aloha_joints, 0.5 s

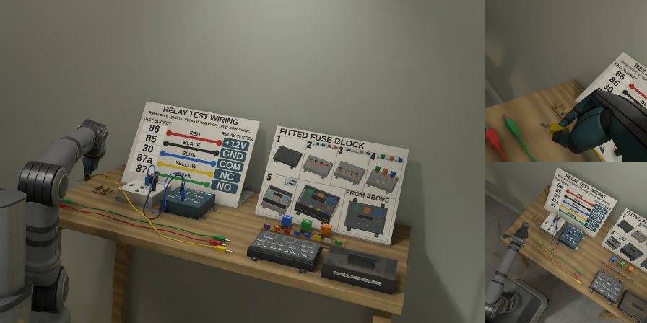R joints -23 -13 -9 102 11 46 -3, 452 137 100, 9 22 -97, 96 25 14, 0, tips 13 31 104, 13 49 105, 5 37 57. Torso joints 292. Base. Camera -913 -712 640, 93 26 -27, 30 -95 11
[-0.397, -0.232, -0.160, 1.784, 0.189, 0.803, -0.049, 0.00, 0.013, 0.031, 0.104, 0.013, 0.049, 0.105, 0.005, 0.037, 0.057, 0.292, 0.000, 0.000, 0.000]

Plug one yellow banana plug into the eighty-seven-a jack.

[-0.370, 0.013, -0.207, 1.472, 0.007, 0.803, -0.492, 0.00, 0.016, 0.054, 0.092, 0.018, 0.026, 0.093, 0.005, 0.037, 0.054, 0.292, 0.000, 0.000, 0.000]
